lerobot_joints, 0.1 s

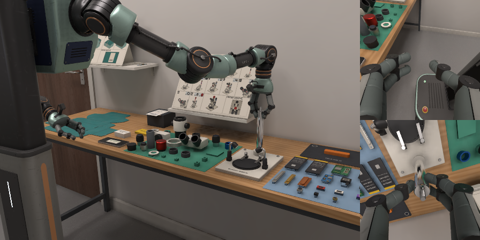R joints 39 42 51 34 -96 -93, 529 -598 184, 2 3 -100, 38 92 3, 13, tips 0 -15 144, 12 15 146, -12 16 146. L joints -36 17 115 77 -78 -7, 217 91 101, 0 -88 -47, -100 0 0, 30, tips 0 24 145, 12 -23 146, -12 -23 146. Torso joints 803. Base. Camera -748 -954 532, 84 47 -27, 48 -87 -3
{"right_j1.pos": 39.0, "right_j2.pos": 42.4, "right_j3.pos": 50.9, "right_j4.pos": 33.9, "right_j5.pos": -96.5, "right_j6.pos": -92.8, "right_grip.pos": 11, "right_thumb_x.pos": 0.0, "right_thumb_y.pos": -15.3, "right_thumb_z.pos": 144.3, "right_index_x.pos": 11.5, "right_index_y.pos": 14.7, "right_index_z.pos": 145.9, "right_middle_x.pos": -11.5, "right_middle_y.pos": 15.7, "right_middle_z.pos": 146.1, "left_j1.pos": -36.1, "left_j2.pos": 16.7, "left_j3.pos": 115.1, "left_j4.pos": 77.2, "left_j5.pos": -78.0, "left_j6.pos": -7.4, "left_grip.pos": 24, "left_thumb_x.pos": 0.0, "left_thumb_y.pos": 23.9, "left_thumb_z.pos": 145.2, "left_index_x.pos": 11.5, "left_index_y.pos": -22.9, "left_index_z.pos": 146.5, "left_middle_x.pos": -11.5, "left_middle_y.pos": -22.9, "left_middle_z.pos": 146.5, "t1.pos": 803.3, "forward.pos": 0.0, "left.pos": 0.0, "turn_left.pos": 0.0}

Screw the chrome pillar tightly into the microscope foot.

{"right_j1.pos": 38.7, "right_j2.pos": 42.5, "right_j3.pos": 51.3, "right_j4.pos": 34.1, "right_j5.pos": -96.6, "right_j6.pos": -90.6, "right_grip.pos": 0, "right_thumb_x.pos": 0.0, "right_thumb_y.pos": 17.3, "right_thumb_z.pos": 124.6, "right_index_x.pos": 11.5, "right_index_y.pos": -12.1, "right_index_z.pos": 132.1, "right_middle_x.pos": -11.5, "right_middle_y.pos": -12.2, "right_middle_z.pos": 132.2, "left_j1.pos": -36.1, "left_j2.pos": 16.7, "left_j3.pos": 115.1, "left_j4.pos": 77.2, "left_j5.pos": -78.0, "left_j6.pos": -7.4, "left_grip.pos": 23, "left_thumb_x.pos": 0.0, "left_thumb_y.pos": 23.7, "left_thumb_z.pos": 145.1, "left_index_x.pos": 11.5, "left_index_y.pos": -22.6, "left_index_z.pos": 146.5, "left_middle_x.pos": -11.5, "left_middle_y.pos": -22.6, "left_middle_z.pos": 146.5, "t1.pos": 803.3, "forward.pos": 0.0, "left.pos": 0.3, "turn_left.pos": 0.0}
